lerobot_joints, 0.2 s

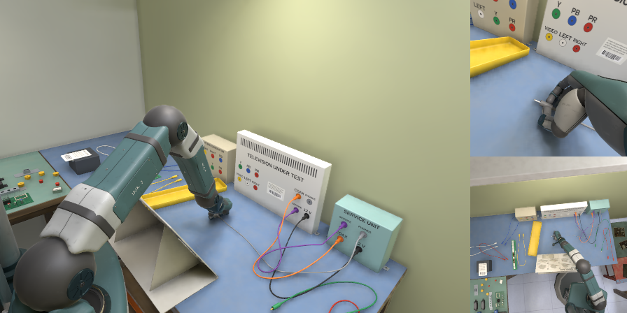R joints -41 56 96 -15 33, 522 447 -2, -9 36 -93, 96 26 0, 1, tips 18 34 106, 19 56 108, 6 44 70. Torso joints 623. Base. Camera 157 -439 720, 39 81 -43, 91 -41 5
{"j1.pos": -41.3, "j2.pos": 56.4, "j3.pos": 96.1, "j4.pos": -14.8, "j5.pos": 33.4, "grip.pos": 1, "thumb_x.pos": 17.7, "thumb_y.pos": 34.1, "thumb_z.pos": 106.0, "index_x.pos": 18.6, "index_y.pos": 55.9, "index_z.pos": 108.4, "middle_x.pos": 6.2, "middle_y.pos": 43.6, "middle_z.pos": 70.4, "t1.pos": 622.7, "forward.pos": 0.0, "left.pos": 0.0, "turn_left.pos": 0.0}

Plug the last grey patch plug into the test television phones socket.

{"j1.pos": -41.1, "j2.pos": 57.2, "j3.pos": 97.4, "j4.pos": -19.6, "j5.pos": 41.3, "grip.pos": 0, "thumb_x.pos": 17.7, "thumb_y.pos": 34.8, "thumb_z.pos": 105.4, "index_x.pos": 18.8, "index_y.pos": 54.1, "index_z.pos": 106.9, "middle_x.pos": 6.1, "middle_y.pos": 43.5, "middle_z.pos": 70.8, "t1.pos": 622.7, "forward.pos": 0.0, "left.pos": 0.0, "turn_left.pos": 0.0}
